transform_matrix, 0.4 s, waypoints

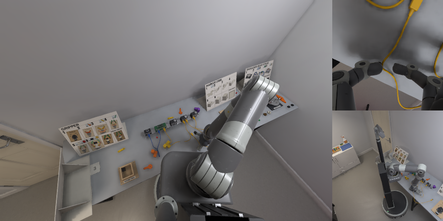R 345 -142 26, 0 0 -100, 82 -57 0, 19, tips 0 -22 158, 30 124 157, 0 20 160, -30 123 159. Base. Camera 11 159 1044, 56 2 -83, 4 -100 0
matrix: 0.572 0.820 -0.003 0.345 0.820 -0.572 -0.002 -0.142 -0.003 -0.001 -1.000 0.026; gripper: 0.019; thumb: 0.000 -0.022 0.158; index: 0.030 0.124 0.157; middle: 0.000 0.020 0.160; ring: -0.030 0.123 0.159
base: 0.000 0.000 0.000

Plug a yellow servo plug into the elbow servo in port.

matrix: 0.240 0.971 0.003 0.353 0.971 -0.240 -0.002 -0.140 -0.001 0.003 -1.000 0.081; gripper: 0.018; thumb: 0.000 -0.023 0.158; middle: 0.000 0.020 0.159; ring: -0.030 0.125 0.156
